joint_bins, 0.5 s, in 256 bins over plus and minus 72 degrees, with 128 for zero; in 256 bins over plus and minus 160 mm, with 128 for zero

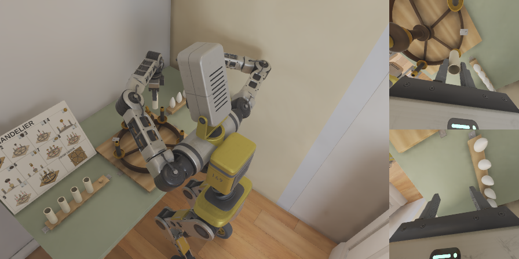R joints 128 82 -118 118 -79 95 -45, 349 -360 184, 1 3 -100, 99 -17 1, 71. L joints 115 -12 -102 58 -60 89 108, 437 -118 241, 0 0 -100, 64 -77 0, 27. Torso joints 331. Base. Camera -284 627 1147, 36 -57 -74, -79 -61 8

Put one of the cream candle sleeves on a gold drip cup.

127 129 129 125 125 131 124 164 127 119 129 121 128 128 131 40 128 128 128 128
